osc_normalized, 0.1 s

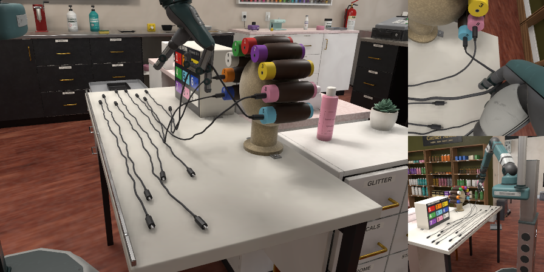R 471 -365 231, -30 18 -94, 75 -57 -35, 71, tips 15 -11 123, 15 105 124, 6 44 74. Camera 254 -1036 370, 34 87 -36, 93 -36 2

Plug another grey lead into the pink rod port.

[0.005, -0.001, 0.014, 0.000, 0.000, 0.000, -0.47, 0.000, 0.000, 0.000, 0.000, 0.000, 0.000, 0.000, 0.000, 0.000]
